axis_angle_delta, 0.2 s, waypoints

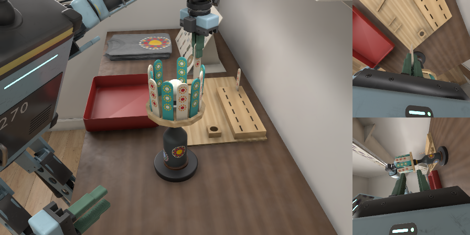R 434 -174 230, 28 96 -1, 0 -1 -100, 30. L 458 343 307, 0 0 -100, 88 -48 0, 3. Base. Camera 697 -452 695, -29 74 -61, 93 36 -1

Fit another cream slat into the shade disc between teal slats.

right position: 0.0 0.0 0.0
left position: -1.9 -3.8 2.3; rotation: 0.01 -0.01 -1.00 8.9; gripper: 0.0
base: 0.0 0.0 0.0
